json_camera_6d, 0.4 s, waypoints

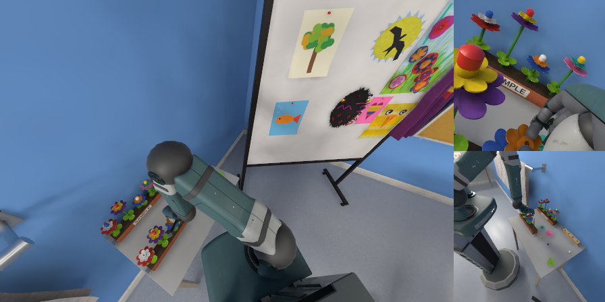R -287 359 784, -12 75 65, -79 -47 40, 4, tips 18 33 106, 19 59 108, 7 44 65. Base. Camera 962, 0 -67 -74
{"arm": {"position": [-0.287, 0.359, 0.784], "rotation": [-0.603, 0.461, -0.651, -0.788, -0.470, 0.397], "gripper": 0.004, "thumb": [0.018, 0.033, 0.106], "index": [0.019, 0.059, 0.108], "middle": [0.007, 0.044, 0.065]}, "base": [0.000, 0.000, 0.000]}

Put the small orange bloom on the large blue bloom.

{"arm": {"position": [-0.287, 0.371, 0.796], "rotation": [-0.603, 0.462, -0.651, -0.788, -0.471, 0.396], "gripper": 0.000, "thumb": [0.018, 0.035, 0.105], "index": [0.020, 0.055, 0.105], "middle": [0.007, 0.045, 0.065]}, "base": [0.000, 0.000, 0.000]}
